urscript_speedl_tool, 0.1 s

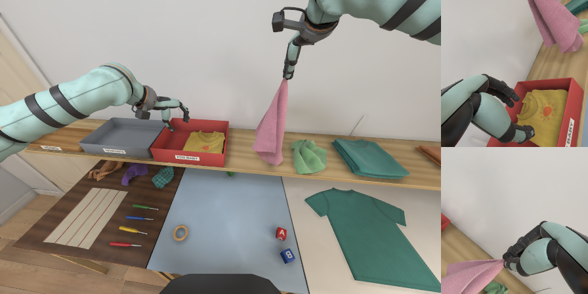R 182 111 431, 2 99 14, 19 -14 97, 0, tips 12 36 104, 18 41 105, 4 35 103. L -137 260 421, 14 98 14, -66 19 -72, 42, tips 13 -12 104, 18 -67 105, 3 -66 105. Base. Head 0 40. Camera 793, 0 65 76, 100 0 0

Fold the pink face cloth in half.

speedl(in_tool([0.010, 0.004, -0.001, 0.01, -0.07, 0.45]), a=5) # right
rq_move(255) # right
set_thumb([0.000, 0.000, 0.000]) # right
set_index([0.000, 0.000, 0.000]) # right
set_middle([0.000, 0.000, 0.000]) # right
speedl(in_tool([0.104, -0.035, 0.019, 0.35, 0.02, -0.37]), a=5) # left
rq_move(142) # left
set_thumb([0.000, 0.000, 0.000]) # left
set_index([0.000, 0.000, 0.000]) # left
set_middle([0.000, 0.000, 0.000]) # left
set_base([0.000, 0.000, 0.00])
set_head([0.00, 0.00])
